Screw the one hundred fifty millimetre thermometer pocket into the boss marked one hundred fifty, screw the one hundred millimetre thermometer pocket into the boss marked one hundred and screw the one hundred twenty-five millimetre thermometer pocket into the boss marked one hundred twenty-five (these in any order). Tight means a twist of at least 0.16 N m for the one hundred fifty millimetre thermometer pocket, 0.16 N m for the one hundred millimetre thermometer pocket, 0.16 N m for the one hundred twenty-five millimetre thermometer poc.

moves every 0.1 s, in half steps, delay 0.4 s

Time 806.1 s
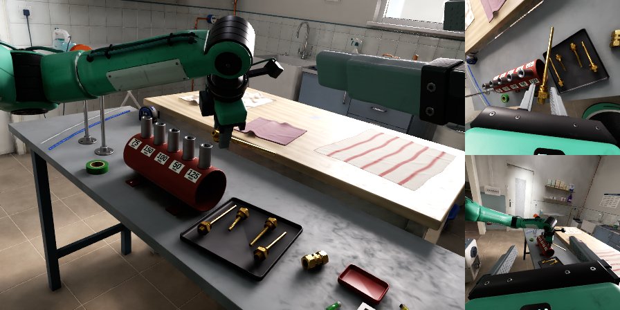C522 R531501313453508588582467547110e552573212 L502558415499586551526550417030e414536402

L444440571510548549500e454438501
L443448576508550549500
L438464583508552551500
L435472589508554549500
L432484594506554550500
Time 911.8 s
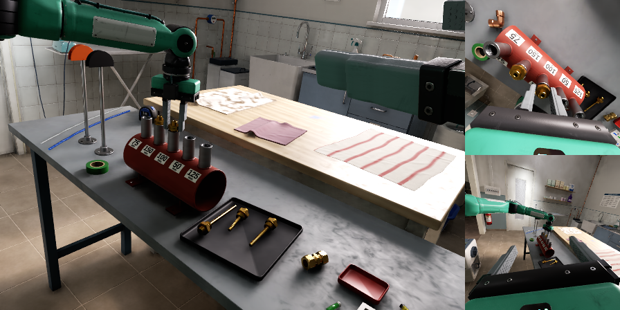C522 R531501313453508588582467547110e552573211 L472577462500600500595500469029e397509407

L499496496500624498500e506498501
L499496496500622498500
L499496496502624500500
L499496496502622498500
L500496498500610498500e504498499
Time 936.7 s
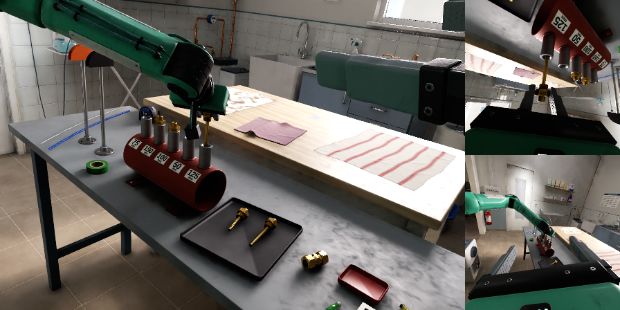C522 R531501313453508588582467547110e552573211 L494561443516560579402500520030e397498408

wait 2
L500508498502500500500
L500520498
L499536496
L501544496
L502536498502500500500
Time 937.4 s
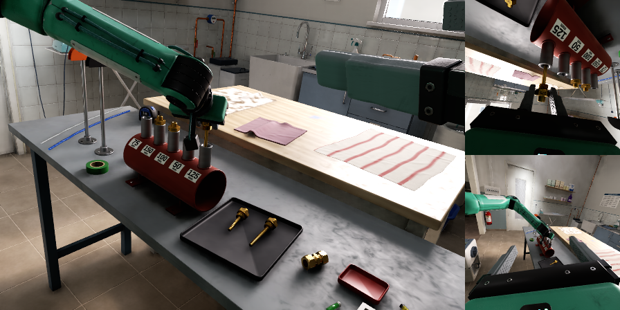C522 R531501313453508588582467547110e552573211 L494565443516560578402500520030e398500408

L499522496
L499508496
L499504496
hold
hold
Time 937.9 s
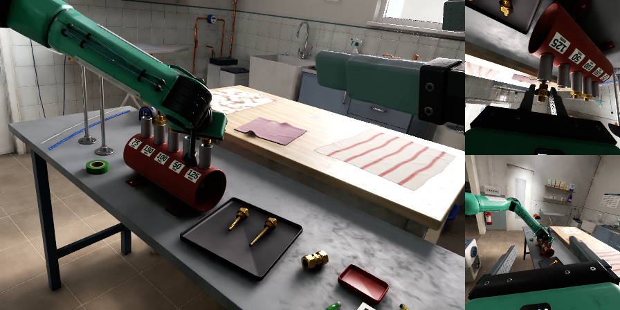C522 R531501313453508588582467547110e552573211 L495574443516559579402500520030e401504408

hold
L500500500500540502500
L502500500500572502510
L498498500500558502500
L496498501498518502500
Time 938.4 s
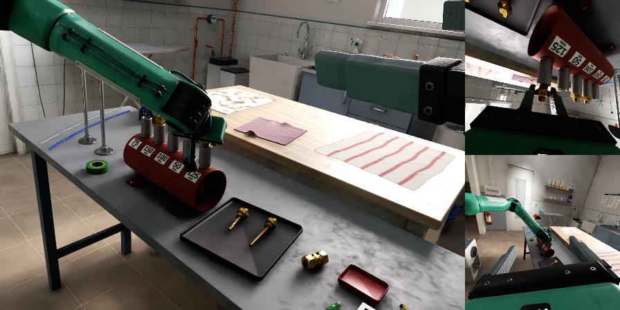C522 R531501313453508588582467547110e552573211 L495575443516559579402500520030e401504408

L502496500488482504500e529486506
L502496498479460507500
L500494498471444509500
L495498497467436509500
L495496495466430505500
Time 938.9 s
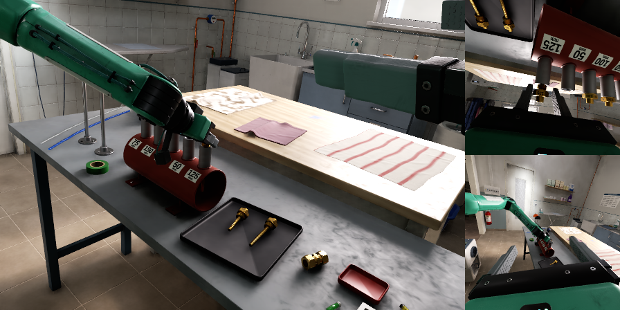C522 R531501313453508588582467547110e552573211 L495576444540560569414499551040e387503407

Re502500502 L495498493465424499500e581496500
L495498493465416493500e572502497
L497496492466412489500e566510496
L497496492469408485500e552516496
L497498492473404480500e540514496
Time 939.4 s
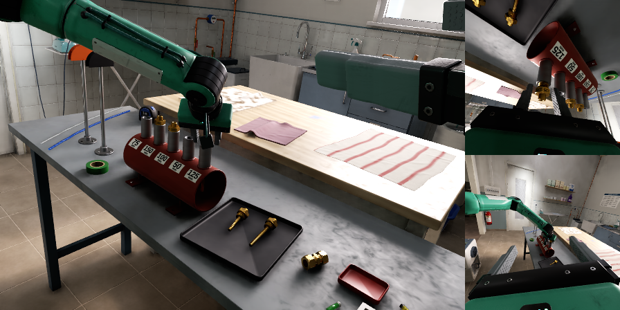C522 R531501313452508588582467547110e551572211 L494575444500580560400501499040e404501408

L497500492478400477500
L499496494486396476500
L499498494492392475500
L499498496496390476500e490514502
L500498498501388480500
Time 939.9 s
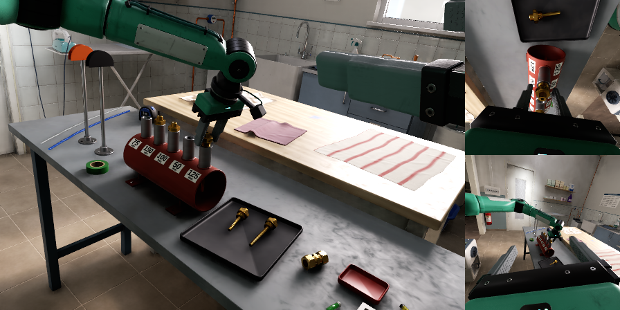C522 R531501313453508588582467547110e552573211 L494576443476595522434501424040e418503407

L502496498505388483500
L501498496506390487500e480504501
L500498498508390489500
L500498498509390493500
L500500498507392495500e488502500
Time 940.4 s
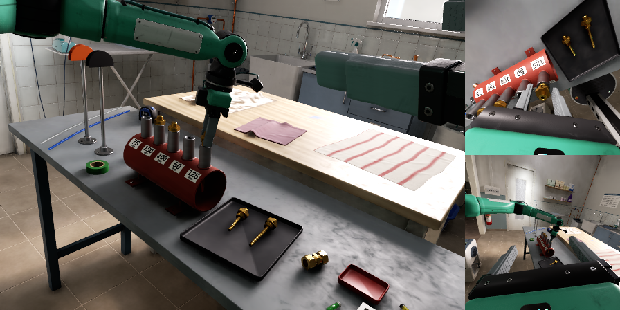C522 R531501313453508588582467547110e552573212 L494575442488599498528501404040e416506407

L500498498506396497500
L500498498506400497500
L500498498504404499500e502500500
L499496496502410500500
L499496496502414500500
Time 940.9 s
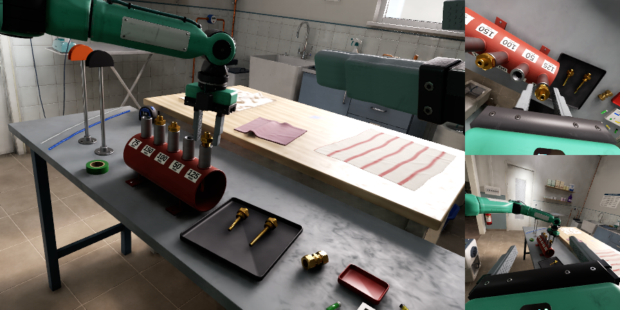C522 R531501313452508588582467547110e552572211 L494576442499600498596501471040e410507408

L499498496502420500500
L498498498500428500500e510498500
L498496498500434500500
L500496498502440500500
L499498496502448500500
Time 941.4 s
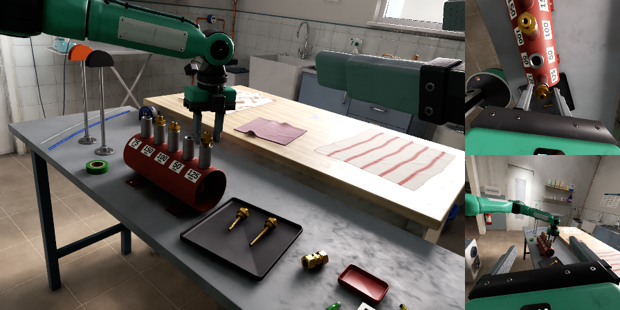C522 R531501313452508588582467547110e552572211 L494576442500600500586500552040e408507408

L500498498500468500500
hold
hold
hold
hold
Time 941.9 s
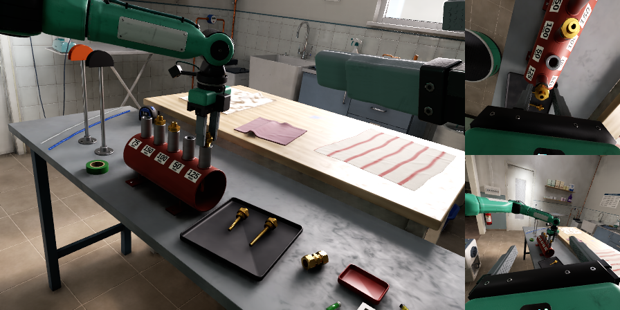C522 R531501313453508588582467547110e551572211 L494576442500600501547500588040e408507408

L499498494500536500460
L499498492500574500500e502498500
L499498494500602500500e504496499
L499498496500614500500
L499498496500620500500
L499498496500622500500e508502501
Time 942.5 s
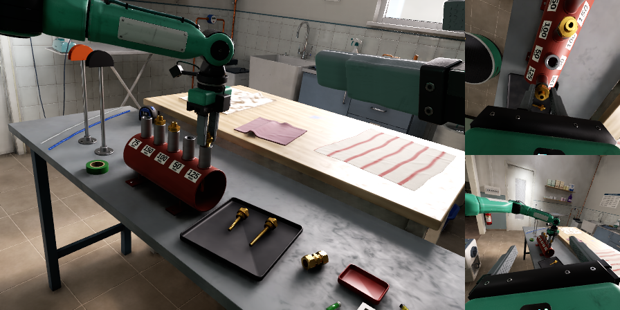C522 R531501313453508588582467547110e551572211 L494576442500600500559500581028e408507408

L498498498498624500500
L498498498498624500500
L500498498500624500500e506498499
L500498498500622500500
L500498498500622500500
